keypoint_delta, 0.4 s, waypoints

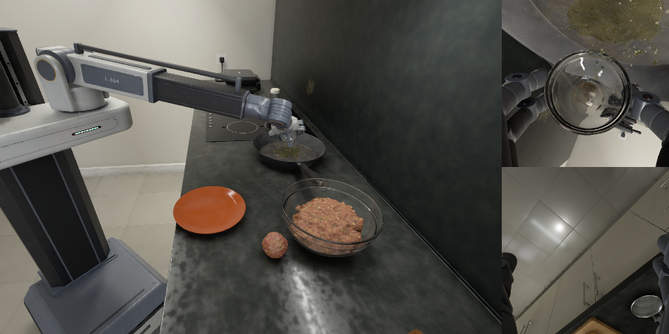R -438 185 131, 0 100 0, 60 0 80, 126, tips 0 -75 146, 12 74 147, -12 74 147. L 154 378 886, 27 58 77, -94 34 7, 65, tips 0 44 145, 12 -40 147, -12 -36 147. Camera 473, 2 52 86, 100 -3 0

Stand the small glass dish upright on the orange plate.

R500500500500500500500500500 L439442446510559415480567447t500486499i500513499m500510499
